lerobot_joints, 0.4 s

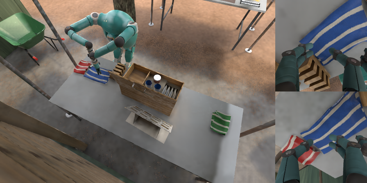R joints 102 53 -77 113 83 -83 30, 460 -89 130, 11 0 -99, 60 80 7, 42, tips 0 -30 146, 12 29 147, -12 29 147. L joints 125 35 -110 80 -68 62 -66, 552 25 124, 6 0 -100, -62 -79 -3, 42, tips 0 30 146, 12 -29 147, -12 -29 147. Torso joints 425. Base. Camera 1235 861 1382, -43 -23 -87, -42 91 -3
{"right_j1.pos": 101.6, "right_j2.pos": 53.3, "right_j3.pos": -77.3, "right_j4.pos": 112.7, "right_j5.pos": 82.7, "right_j6.pos": -82.9, "right_j7.pos": 29.7, "right_grip.pos": 33, "right_thumb_x.pos": 0.0, "right_thumb_y.pos": -30.1, "right_thumb_z.pos": 145.5, "right_index_x.pos": 11.5, "right_index_y.pos": 29.2, "right_index_z.pos": 146.6, "right_middle_x.pos": -11.5, "right_middle_y.pos": 29.0, "right_middle_z.pos": 146.6, "left_j1.pos": 124.6, "left_j2.pos": 35.1, "left_j3.pos": -109.6, "left_j4.pos": 79.6, "left_j5.pos": -68.3, "left_j6.pos": 62.2, "left_j7.pos": -65.8, "left_grip.pos": 33, "left_thumb_x.pos": 0.0, "left_thumb_y.pos": 30.2, "left_thumb_z.pos": 145.6, "left_index_x.pos": 11.5, "left_index_y.pos": -29.0, "left_index_z.pos": 146.8, "left_middle_x.pos": -11.5, "left_middle_y.pos": -29.0, "left_middle_z.pos": 146.6, "t1.pos": 425.4, "forward.pos": 0.0, "left.pos": 0.0, "turn_left.pos": 0.0}

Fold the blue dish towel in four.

{"right_j1.pos": 100.7, "right_j2.pos": 48.0, "right_j3.pos": -79.0, "right_j4.pos": 108.3, "right_j5.pos": 81.3, "right_j6.pos": -81.5, "right_j7.pos": 14.4, "right_grip.pos": 33, "right_thumb_x.pos": 0.0, "right_thumb_y.pos": -30.2, "right_thumb_z.pos": 145.5, "right_index_x.pos": 11.5, "right_index_y.pos": 28.8, "right_index_z.pos": 146.6, "right_middle_x.pos": -11.5, "right_middle_y.pos": 28.9, "right_middle_z.pos": 146.5, "left_j1.pos": 121.7, "left_j2.pos": 28.6, "left_j3.pos": -109.7, "left_j4.pos": 69.0, "left_j5.pos": -65.2, "left_j6.pos": 63.2, "left_j7.pos": -54.4, "left_grip.pos": 33, "left_thumb_x.pos": 0.0, "left_thumb_y.pos": 29.8, "left_thumb_z.pos": 145.6, "left_index_x.pos": 11.5, "left_index_y.pos": -28.7, "left_index_z.pos": 146.7, "left_middle_x.pos": -11.5, "left_middle_y.pos": -28.6, "left_middle_z.pos": 146.5, "t1.pos": 425.3, "forward.pos": 0.0, "left.pos": 0.1, "turn_left.pos": 0.0}
